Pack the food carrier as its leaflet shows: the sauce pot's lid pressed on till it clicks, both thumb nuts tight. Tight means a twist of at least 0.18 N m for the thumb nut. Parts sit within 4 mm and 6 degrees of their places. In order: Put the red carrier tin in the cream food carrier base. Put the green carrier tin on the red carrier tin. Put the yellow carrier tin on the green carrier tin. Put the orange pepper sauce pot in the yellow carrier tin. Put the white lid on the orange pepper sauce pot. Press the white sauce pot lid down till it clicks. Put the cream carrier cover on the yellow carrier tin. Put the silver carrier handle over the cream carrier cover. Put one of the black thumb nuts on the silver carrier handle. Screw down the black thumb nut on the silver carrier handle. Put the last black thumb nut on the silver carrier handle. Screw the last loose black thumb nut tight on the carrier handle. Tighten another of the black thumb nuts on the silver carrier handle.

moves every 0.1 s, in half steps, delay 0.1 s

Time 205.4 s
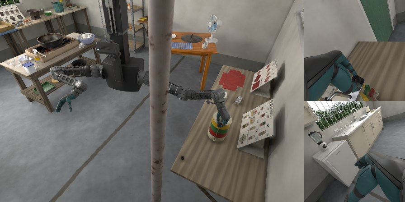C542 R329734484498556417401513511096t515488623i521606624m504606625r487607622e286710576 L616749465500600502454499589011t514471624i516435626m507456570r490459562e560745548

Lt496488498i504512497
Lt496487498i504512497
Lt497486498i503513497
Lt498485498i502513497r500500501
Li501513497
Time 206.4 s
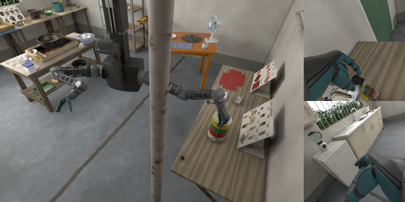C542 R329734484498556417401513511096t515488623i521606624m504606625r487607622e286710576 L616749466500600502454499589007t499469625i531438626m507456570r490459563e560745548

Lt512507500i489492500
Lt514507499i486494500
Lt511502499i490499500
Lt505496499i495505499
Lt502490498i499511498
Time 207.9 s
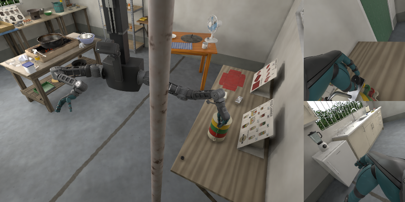C542 R329734484498556417401513511096t515488623i521606624m504606625r487607622e286710576 L616749466500600502454499589005t504468625i527441626m507456570r490459563e560745548

Lt496498499i503500499
Lt495500499i505497499
Lt496501500i503496500
Lt502505500i498494500
Lt509507500i491493500
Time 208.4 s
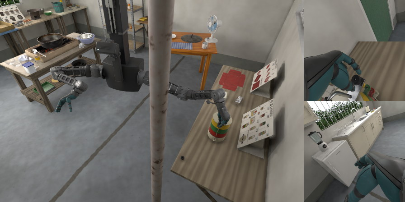C542 R329734484498556417401513511096t515488623i521606624m504606625r487607622e286710576 L616749466500600502454499589009t501470625i529436625m507456570r490459563e560745548

Lt514507499i486493500
Lt513504499i488497500
Lt508498500i494503500
Lt503492499i498509499
Lt501488498i500512498
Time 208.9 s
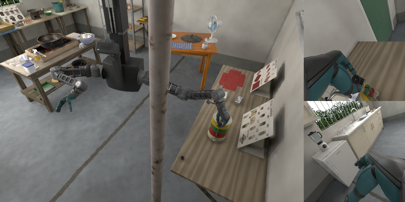C542 R329734484498556417401513511096t515488623i521606624m504606625r487607622e286710576 L616749466500600502454499589012t515472624i516434626m507456570r490459563e560745548

Lt498489498i501512498
Li503511498
Lt498490498i504511497
Lt497489498i504512497
L500502500t496488498i504512497
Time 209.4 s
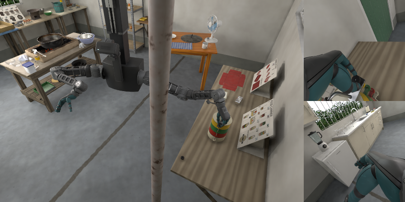C542 R329734484498556417401513511096t515488623i521606624m504606625r487607622e286710576 L616749466500600502454499589011t512471625i519436626m507456570r490459563e560745548

Lt496487498i504512497
Lt497486498i503513497
Lt499485498i502513497
hold
Lt497496500i503501500
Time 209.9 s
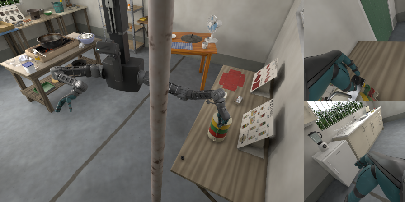C542 R329734484498556417401513511096t515488623i521606624m504606625r487607622e286710576 L616749466500600502454499589004t502467625i528442626m507456570r490459563e560745548

Lt496499500i504498500
Lt496501500i504496500
Lt500503499i500495500
Lt507506500i494493500
Lt513508500i488493500
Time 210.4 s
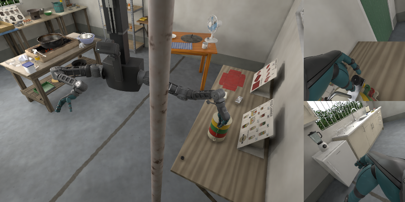C542 R329734484498556417401513511096t515488623i521606624m504606625r487607622e286710576 L616749466500600502454499589011t503471625i527435626m507456570r490459563e560745548

Lt515506500i487495500
Lt510501499i491500499
Lt505494499i497506499
Lt502489498i500511498
Lt501488498i501512498
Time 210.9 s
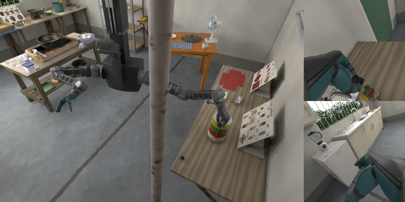C542 R329734484498556417401513511096t515488623i521606624m504606625r487607622e286710576 L616749465500600502454499589011t516471624i516435626m507456570r490459563e560745548

Lt498490498
Lt497490497i502511497
Lt496489497i503511497
Lt496488498i505512497
Lt495487498i505512497
Lt496486498i504513497
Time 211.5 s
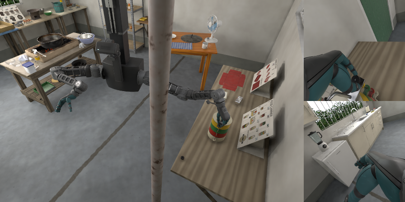C542 R329734484498556417401513511096t515488623i521606624m504606625r487607622e286710576 L616749465500600502454499589009t510471625i522437626m507456570r490459563e560745548

Lt497486498i502513497
Lt499485498i501512497
Li499511497
Lt496498499i504500500
Lt495501499i505497500
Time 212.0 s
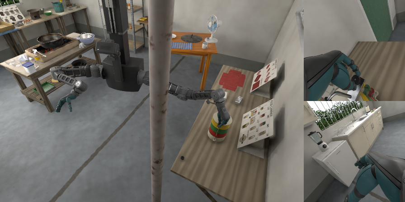C542 R329734484498556417401513511096t515488623i521606624m504606625r487607622e286710576 L616749466500600502454499589004t502467625i528442626m507456570r490459563e560745548

Lt497502499i503496500
Lt503505500i497493500
Lt511507500i490492500
Lt514507500i486494500
Lt512503500i489498500
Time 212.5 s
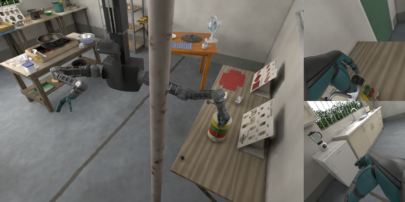C542 R329734484498556417401513511096t515488623i521606624m504606625r487607622e286710576 L616749466500600502454499589015t509474624i521432626m507456570r490459563e560745548

Lt506497499i494504499
Lt503490499i499510499
Lt501487498i500513498
Lt498490498i501512498
Lt498490498i503511497
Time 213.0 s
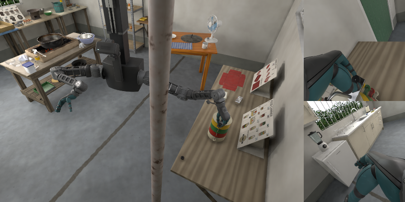C542 R329734484498556417401513511096t515488623i521606624m504606625r487607622e286710576 L616749465500600502455499589011t515471624i515435626m507456570r490459563e560745548

Lt498489498i504511497
Lt497488498i505511497
Lt496487498i504512497
Lt497486498i504512497
Lt498486498i503513497
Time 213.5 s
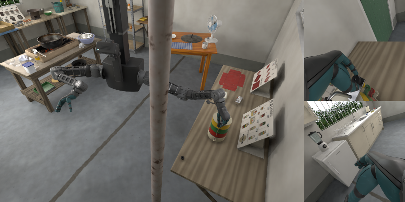C542 R329734484498556417401513511096t515488623i521606624m504606625r487607622e286710576 L616749466500600502454499589009t507470625i523438626m507456570r490459563e560745548

Lt499485498i501513497
Li499512497
Lt497497500i502500500
Lt496500500i504497500
Lt497501499i504496500
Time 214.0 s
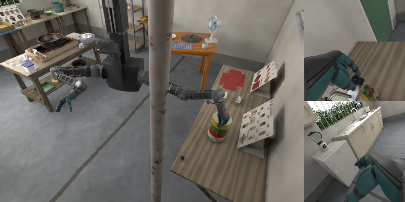C542 R329734484498556417401513511096t515488623i521606624m504606625r487607622e286710576 L616749466500600502454499589005t500468625i529441626m507456570r490459563e560745548

Lt501504499i500494500
Lt508507500i493493500
Lt514508500i487493500
Lt514505500i487495500
Lt509499499i492501499
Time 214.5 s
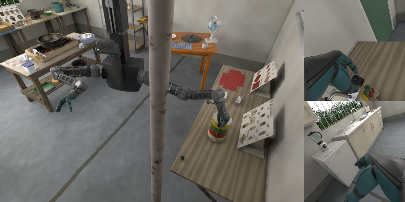C542 R329734484498556417401513511096t515488623i521606624m504606625r487607622e286710576 L616749466500600502454499589017t512475625i518431626m507456570r490459563e560745548

Lt504493499i497508499
Lt501488498i500513498
Lt499489498i502512498
Lt498490498
Lt497490498i503511497
Lt497489498i504512497
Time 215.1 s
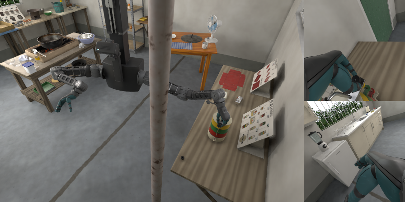C542 R329734484498556417401513511096t515488623i521606624m504606625r487607622e286710576 L616749465500600502454499589011t515471624i516435626m507456570r490459563e560745548

Lt496488498i505512497
Lt496487498i504512497
Lt496486498i503513497
Lt498486498i502513497
Lt499485498
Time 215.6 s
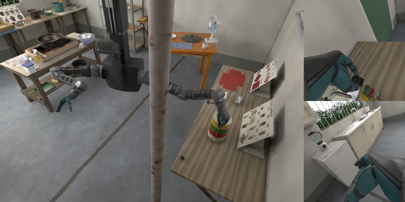C542 R329734484498556417401513511096t515488623i521606624m504606625r487607622e286710576 L616749466500600502454499589006t505469625i526440626m507456570r490459563e560745548

Lt496496499i503501500
Lt495499499i503498500
Lt495500499i504497500
Lt498502500i501496500
Lt505506500i496494500
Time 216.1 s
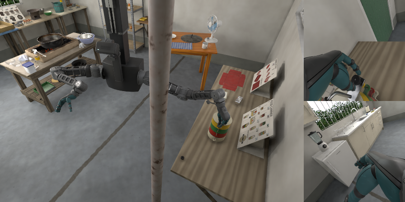C542 R329734484498556417401513511096t515488623i521606624m504606625r487607622e286710576 L616749466500600502454499589005t499468624i531439626m507456570r490459563e560745548

Lt512508500i489493500
Lt515506500i486494500
Lt511502500i490499500
Lt505495499i495505499
Lt502489498i499511498
